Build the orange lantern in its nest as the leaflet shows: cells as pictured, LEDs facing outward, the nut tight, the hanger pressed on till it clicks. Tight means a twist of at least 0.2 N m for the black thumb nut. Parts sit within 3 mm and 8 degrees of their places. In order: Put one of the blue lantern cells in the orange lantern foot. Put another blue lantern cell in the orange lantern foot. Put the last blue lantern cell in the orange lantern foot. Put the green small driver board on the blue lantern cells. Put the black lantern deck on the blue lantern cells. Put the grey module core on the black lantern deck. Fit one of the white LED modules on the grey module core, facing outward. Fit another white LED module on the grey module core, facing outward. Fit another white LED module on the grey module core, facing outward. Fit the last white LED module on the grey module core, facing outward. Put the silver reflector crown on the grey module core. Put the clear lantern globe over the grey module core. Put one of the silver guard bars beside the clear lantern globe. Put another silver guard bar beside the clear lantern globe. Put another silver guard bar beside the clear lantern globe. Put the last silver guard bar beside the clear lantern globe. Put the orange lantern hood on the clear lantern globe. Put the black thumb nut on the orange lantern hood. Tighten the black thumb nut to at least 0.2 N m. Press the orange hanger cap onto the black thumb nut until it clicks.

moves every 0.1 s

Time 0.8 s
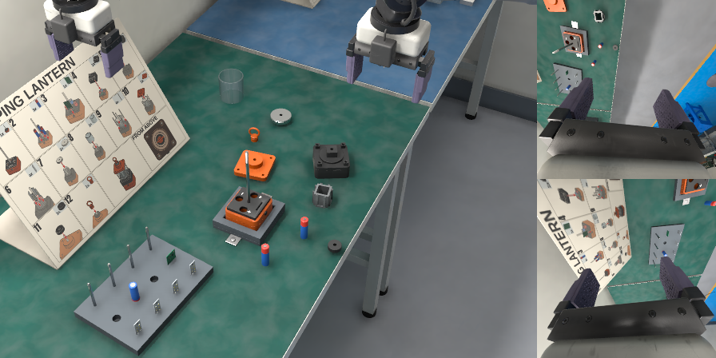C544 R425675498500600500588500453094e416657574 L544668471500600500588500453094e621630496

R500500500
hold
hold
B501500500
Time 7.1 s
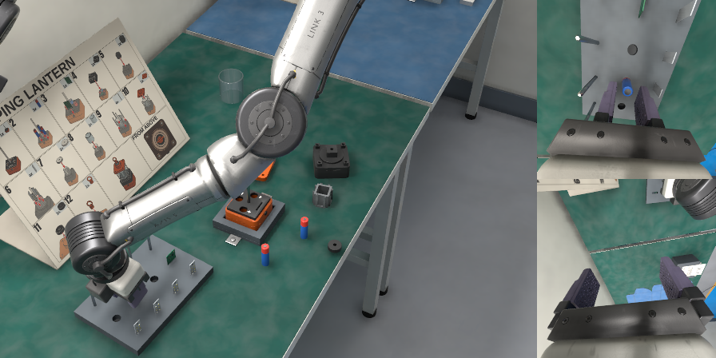C544 R389674432500600500588500453094e381657508 L439751437514597521584500445031e500668451

hold
hold
hold
hold
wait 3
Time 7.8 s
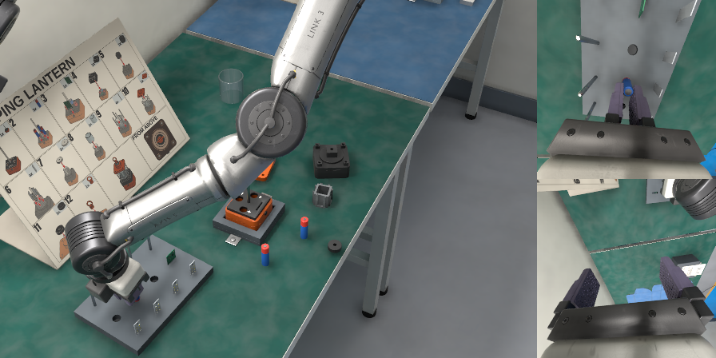C544 R389674432500600500588500453094e381657508 L439751437514597521584500445013e500668451

L499492500
L499483500
L500473499
L502468502500501500500e519495483
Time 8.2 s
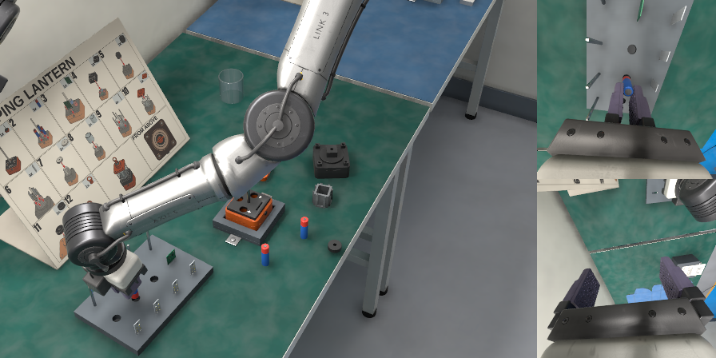C544 R389674432500600500588500453094e381657508 L438745437514597521584500445013e504668449

L512474514500510501500
L523484527499520502500
L531494537499527503500
L532498540499530502500
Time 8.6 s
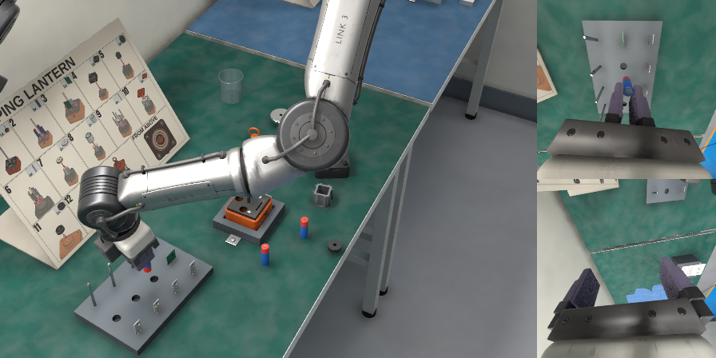C544 R389674432500600500588500453094e381657508 L446737446515598515568501427013e517669444

L532499540499530501500
L532499540499531501500
L534500541499531500500e521501497
L534500541499531499500e516500498
